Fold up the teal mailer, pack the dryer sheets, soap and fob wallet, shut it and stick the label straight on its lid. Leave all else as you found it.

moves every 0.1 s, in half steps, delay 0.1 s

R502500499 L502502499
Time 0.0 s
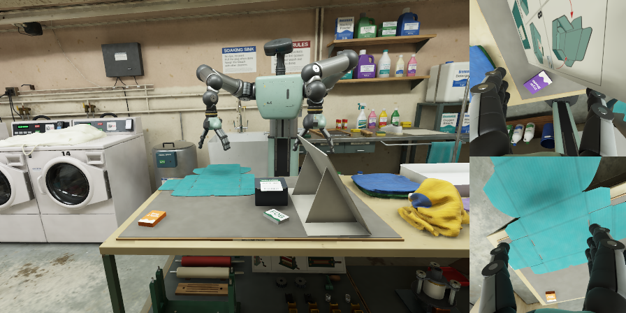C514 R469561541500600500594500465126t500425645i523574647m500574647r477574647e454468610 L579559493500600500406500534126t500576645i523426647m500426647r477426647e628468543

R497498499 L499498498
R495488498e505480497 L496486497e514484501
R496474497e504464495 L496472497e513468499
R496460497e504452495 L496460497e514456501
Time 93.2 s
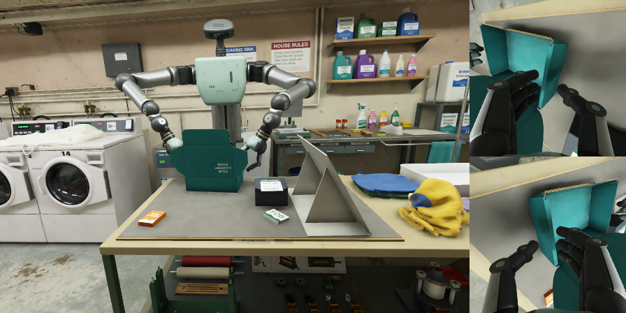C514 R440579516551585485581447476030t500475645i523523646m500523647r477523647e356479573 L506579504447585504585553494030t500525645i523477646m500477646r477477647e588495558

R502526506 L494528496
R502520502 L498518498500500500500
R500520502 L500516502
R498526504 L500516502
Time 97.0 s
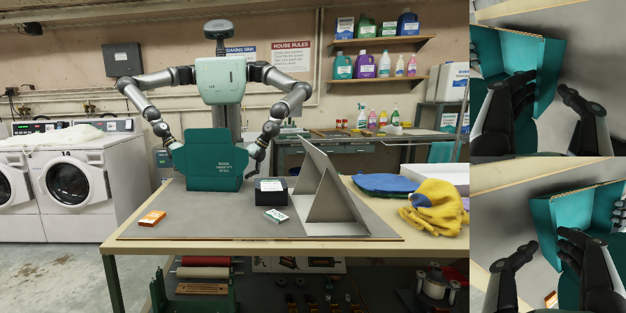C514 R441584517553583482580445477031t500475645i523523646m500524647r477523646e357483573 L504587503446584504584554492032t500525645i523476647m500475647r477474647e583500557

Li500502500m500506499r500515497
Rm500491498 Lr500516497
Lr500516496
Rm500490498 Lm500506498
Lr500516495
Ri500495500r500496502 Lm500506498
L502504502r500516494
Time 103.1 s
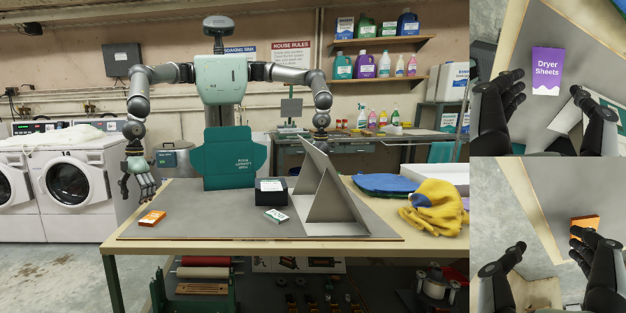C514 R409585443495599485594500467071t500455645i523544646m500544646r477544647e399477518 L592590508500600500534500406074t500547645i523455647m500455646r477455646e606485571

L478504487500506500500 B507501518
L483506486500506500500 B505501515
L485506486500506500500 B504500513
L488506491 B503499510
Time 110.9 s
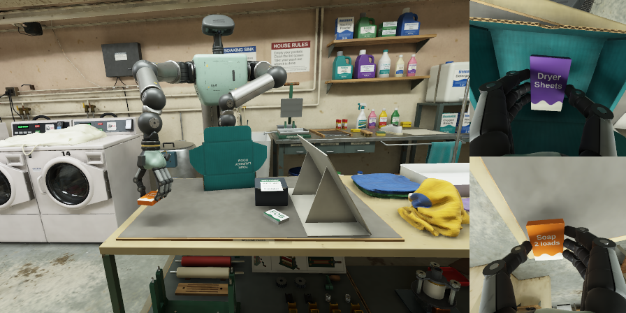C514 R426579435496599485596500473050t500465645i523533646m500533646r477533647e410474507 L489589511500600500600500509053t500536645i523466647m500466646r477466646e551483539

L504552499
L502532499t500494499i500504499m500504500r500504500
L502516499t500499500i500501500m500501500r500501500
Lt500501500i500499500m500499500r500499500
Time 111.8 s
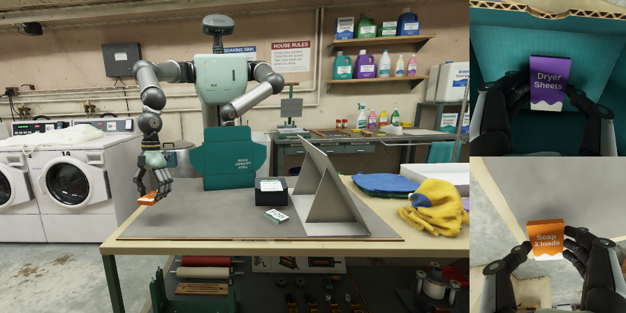C514 R426579435496599485596500473050t500465645i523533646m500533646r477533647e410474507 L489598511500600500600500510056t500538645i523464646m500464646r477464646e549491540

Lt500509500i500490500m500491500r500491500
Lt500508500i500491500m500492500r500492500
Lt500506500m500494500r500494500
Li500496501
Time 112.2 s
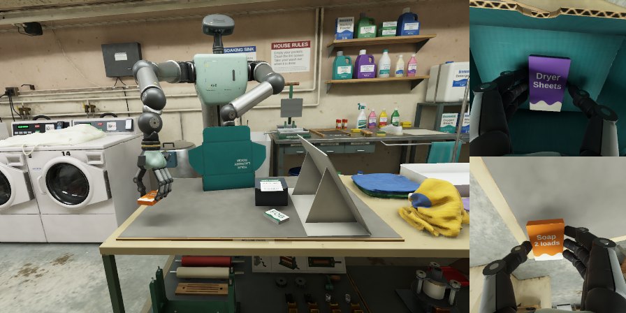C514 R426579435496599485596500473050t500465645i523533646m500533646r477533647e410474507 L489598511500600500600500510071t500545645i523457646m500457646r477457646e549491540

Li500497501m500497501r500497501
L502506501t500496501i500502501m500502501r500502501
Lt500490500i500505500m500506500r500506500
Lt500487500i500508500m500508500r500508500
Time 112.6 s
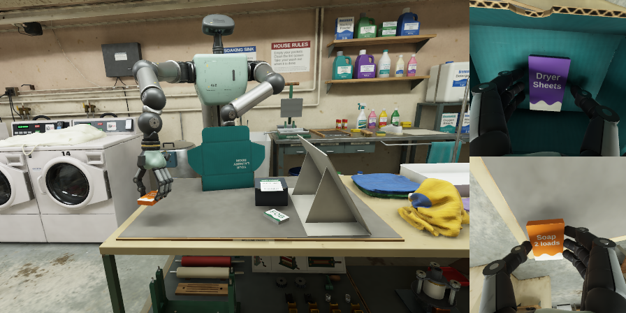C514 R426579435496599485596500473050t500465645i523533646m500533646r477533647e410474507 L489598511499600500600501510077t500548645i523454647m500453647r477454647e549491540

hold
Lm500505500r500505500
L504494499t500497500i500502500m500502500r500502500
L504456499t500501500i500501500m500499500r500499500
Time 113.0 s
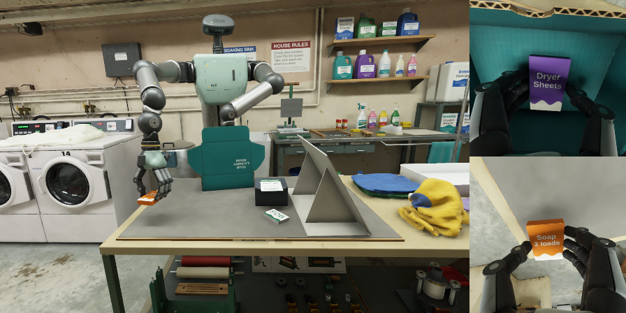C514 R426579435496599485596500473050t500465645i523533646m500533646r477533647e410474507 L489598511500600500600500510061t500539645i523460647m500460647r477460647e549491540

L504418499t500504500i500499500m500499500r500499500
L506402500t500507500i500497500m500496500r500496500
L520410501500498500500t500503500i500499500m500499500r500499500e506432487
L555430504501488498500t500502500e528424495
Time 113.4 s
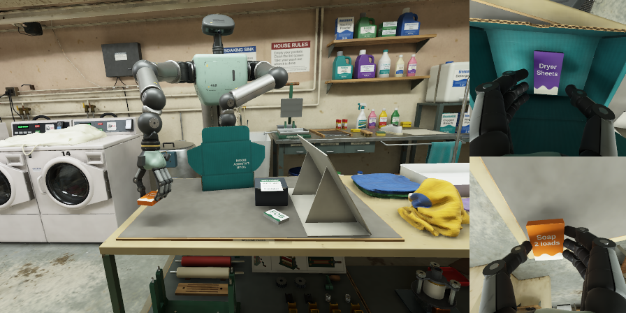C514 R426579435496599485596500473050t500465645i523533646m500533646r477533647e410474507 L489583511500600499600500510063t500540645i523460647m500460647r477460647e553483539

L591448508501480498500m500501500e551434503
L611464509499476498500e570456517
L624468509499472498500e578458525
L624470511499472498500e575448531
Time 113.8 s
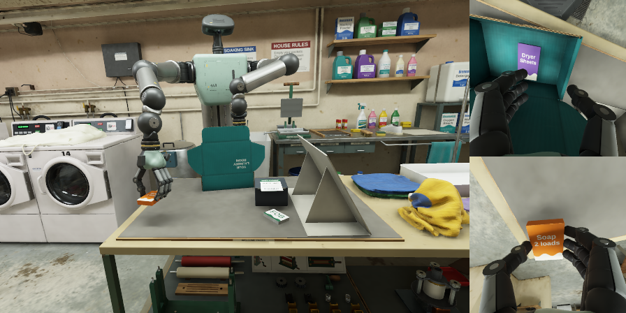C514 R426579435496599485596500473050t500465645i523533646m500533646r477533647e410474507 L506569513501600498597499523065t500542645i523459647m500459647r477459647e569469542

Re480508505 L625468511499470498500e572452540
L622470510499472498500e569466544
L625468511499472498500
L624466511499472498500
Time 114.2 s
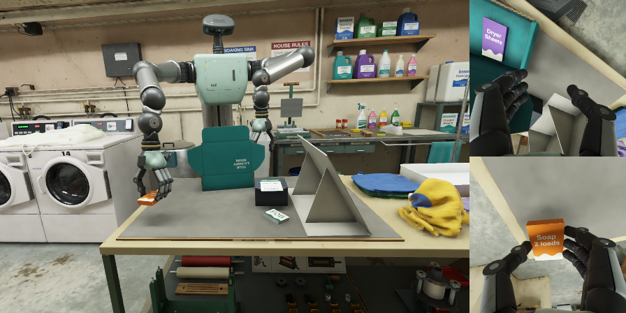C514 R426579435496599485596500473050t500465645i523533646m500533646r477533647e410475508 L532562516503600497590498543065t500542645i523459647m500459647r477459647e589460552

L622470510499472498500
L624470509499472496500e548470554
L622468508497472497500e539452556
L622468510497472497500e534458557
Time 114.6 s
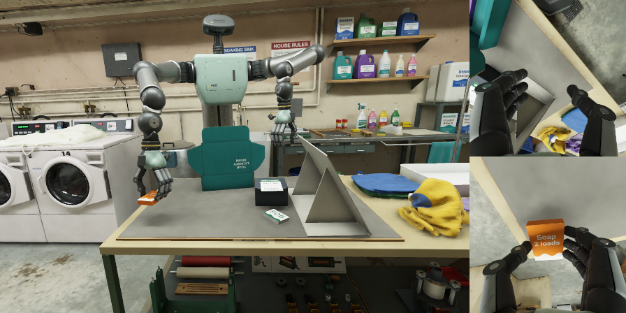C514 R426579435496599485596500473050t500465645i523533646m500533646r477533647e410475508 L559554518506600496579498561065t500542645i523459647m500459647r477459647e605456568

L622470510499472498500e536478559
L624470509499472498500e532486558
L626468509499470498500e527486555
L626468509497470495500e523484554
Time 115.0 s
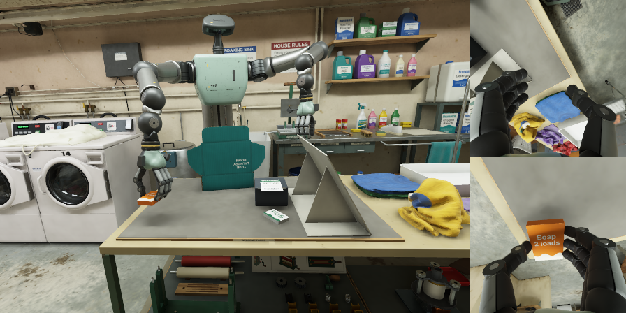C514 R426579435496599485596500473050t500465645i523533646m500533646r477533647e410475508 L585546521508600495564498577065t500542645i523459647m500459647r477459647e615451583

L620470508497472495500
L624470509499472498500
L624468509499472498500
L622468508497472497500
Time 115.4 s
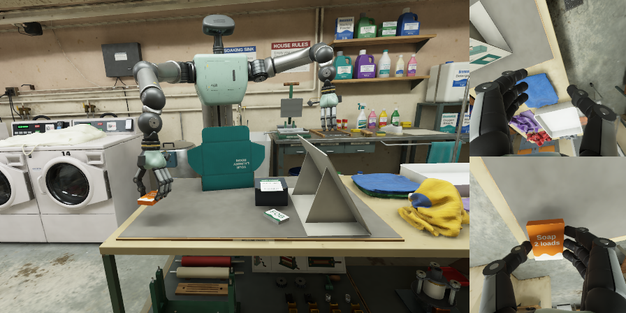C514 R426579435496599485596500473050t500465645i523533646m500533646r477533647e410475508 L612539524511599496545499589065t500542645i523459647m500459647r477459647e620450594

L624470509497472497500e504486522
L626470509499472496500
L608474506499476496500
L560488502499486498500
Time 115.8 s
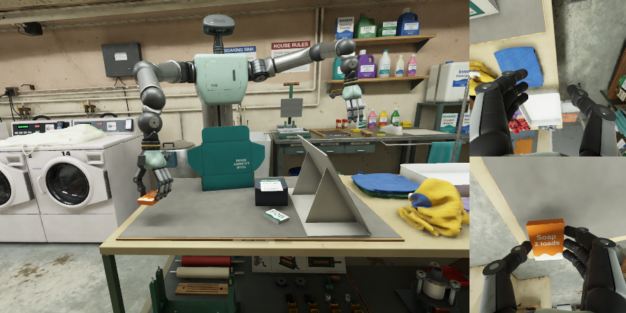C514 R426579435496599485596500473050t500465645i523533646m500533646r477533647e410475508 L639531527514599496526500597065t500542645i523459647m500459647r477459647e621449598

L519500497
L503504497
hold
R502496507
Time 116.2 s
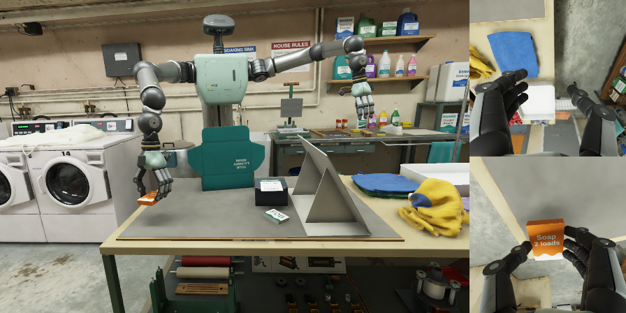C514 R426579435496599485596500473050t500465645i523533646m500533646r477533647e410475508 L646529528515599497520500598065t500542645i523459647m500459647r477459647e621448598

R504478532500498500500
R502466563
R500476593500496500500
R501492612502496501500e393476544
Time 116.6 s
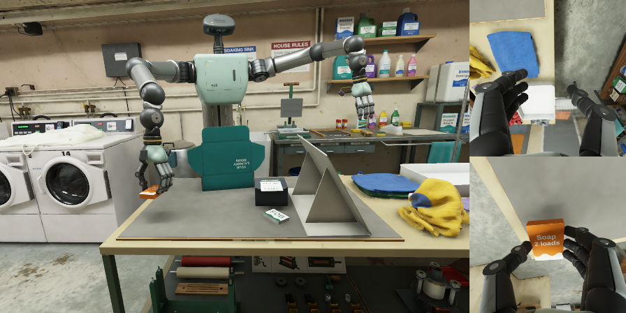C514 R426574442496599484596500473050t500465645i523533646m500533646r477533647e399470510 L646529527515599497520500598065t500542645i523459647m500459647r477459647e621448598

R505500621502496501500e403482544
R506500622502494501500e413490547
R504498621502494501500e418494550
R503498621502496499500e424496550
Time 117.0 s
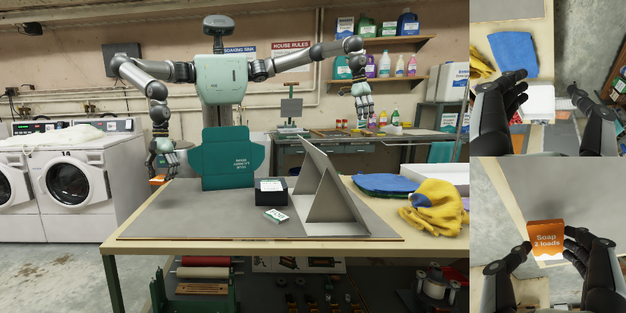C514 R425573468496599484597500477050t500465645i523533646m500533646r477533647e381466518 L646529528516599496520500598065t500542645i523459647m500459647r477459647e621449598

R503500621502496499500
R506500622502494501500
R516498610502494501500
R531500601502494501500
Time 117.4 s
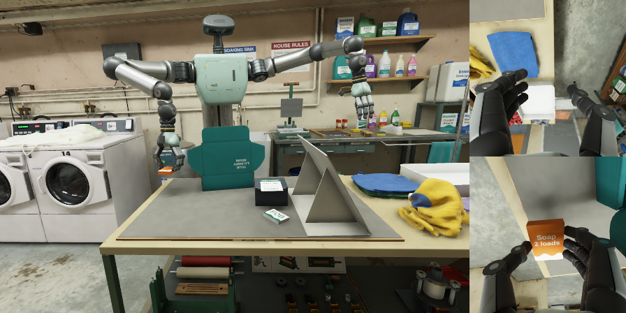C514 R425572494497599484598500480050t500465645i523533646m500533646r477533647e370466526 L646529528516599497520500598065t500542645i523459647m500459647r477459647e621449598

R554500583502490501500e507502496
R578500565502486501500e539496469
R601500546502484501500
R615500533502484501500
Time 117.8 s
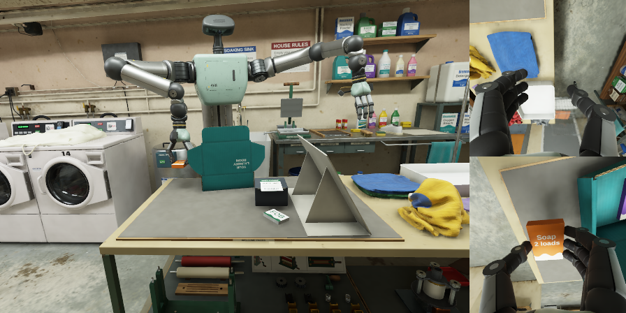C514 R436571513498599484599500487050t500465645i523533646m500533646r477533647e375467522 L646529528516599496520500598065t500542645i523459647m500459647r477459647e621449598

R624500525502484501500
R625502513502484501500
R619506497500484500500e595504470
R609510482500486500500e581504483
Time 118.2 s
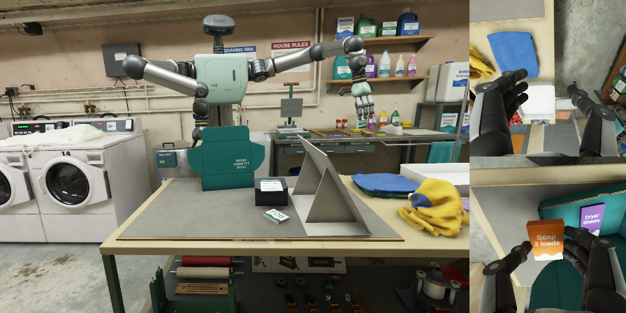C514 R461571519500599485600500499050t500465645i523533646m500533646r477533647e402469509 L646529528516599497520500598065t500542645i523459647m500459647r477459647e621448597

R604514468501486498500e569506492
R588526466501488498500
R559550474500492500500
R528570487
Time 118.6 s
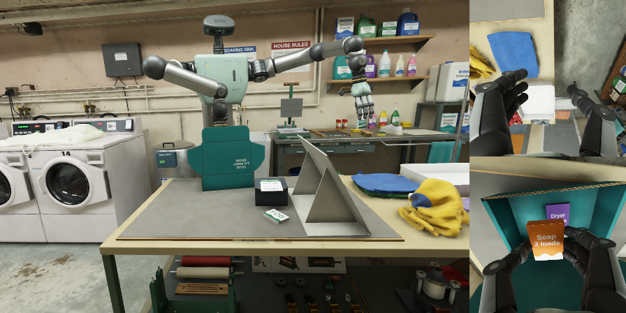C514 R483574514501599485600500509050t500465645i523533646m500533646r477533647e422471506 L646529528516599497520500598065t500542645i523459647m500459647r477459647e621449598

R510580494
R503572497
R501552498
R501532498t500507499i500496500m500496500r500496500
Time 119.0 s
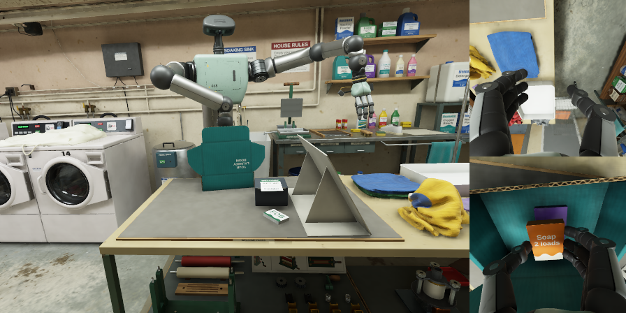C514 R486589512501599485599500511050t500465645i523533646m500533646r477533647e427481507 L646529528516599497520500598065t500542645i523459647m500459647r477459647e621449598

R502516499t500502500i500499500m500499500r500499500
Rt500499500i500501500m500501500r500501500
hold
Rt500499500i500501500m500501500r500501500
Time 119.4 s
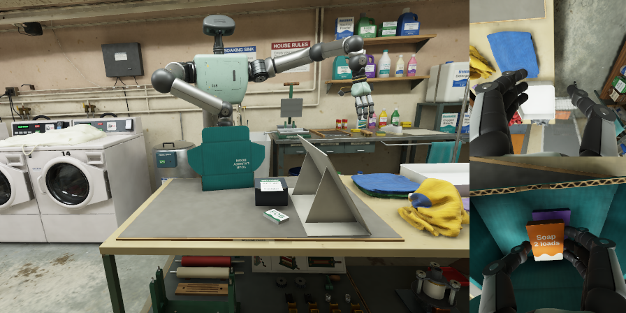C514 R486592512502599485599500511053t500463645i523534646m500534646r477534647e427484507 L646529528516599496520500598065t500542645i523459647m500459647r477459647e621449598

Rt500499500i500501500m500501500r500501500
Rt500496500i500504500m500504500r500504500
Rt500493500i500507500m500507500r500508500
Rt500494500r500507500
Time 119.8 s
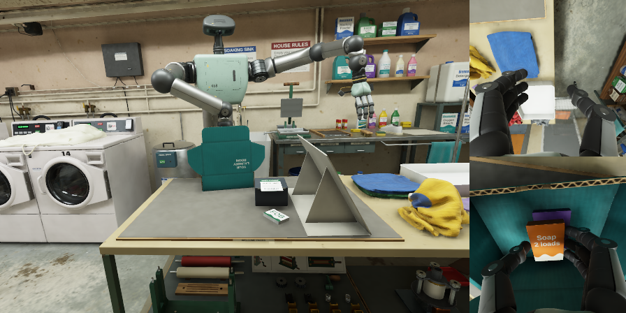C514 R486593512502599485599500511057t500461645i523536646m500536646r477536647e427484507 L646529528516599497520500598065t500542645i523459647m500459647r477459647e621449598

Rt500497500r500504500
hold
hold
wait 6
R502492499e484484498
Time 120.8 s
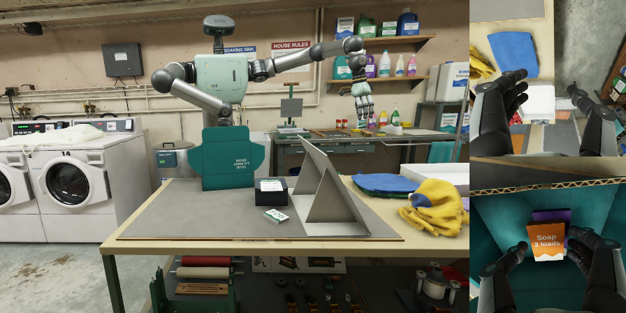C514 R486593512502599485599500511066t500457645i523541646m500541646r477541647e427484507 L646529528516599497520500598065t500542645i523459647m500459647r477459647e621449598

R504454499e477462494
R502422499t500503500i500497500m500498500r500498500e469444492
R492410498500496500500t500506500i500494500m500494500r500494500e456440494
R473422499501488498500t500509500i500491500m500491500r500491500e430440498
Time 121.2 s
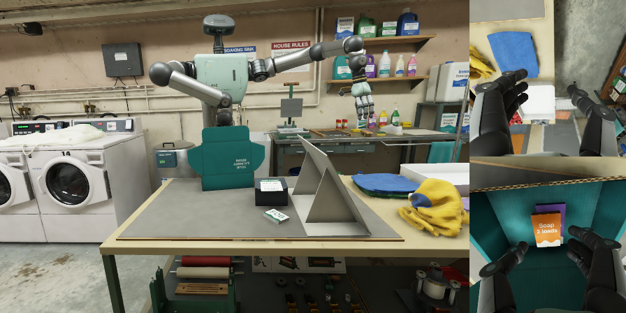C514 R486581512502599484599500511064t500458645i523540646m500540646r477540647e426477506 L646529528516599497520500598065t500542645i523459647m500459647r477459647e621448598

R434446499500470494500t500511500i500489500m500489500r500489500
R396472501501454490500t500512500i500488500m500488500r500488500
R379478503501446488500t500502500i500499500m500499500r500499500
R379480503499446487500t500505499i500498500m500498500r500497499
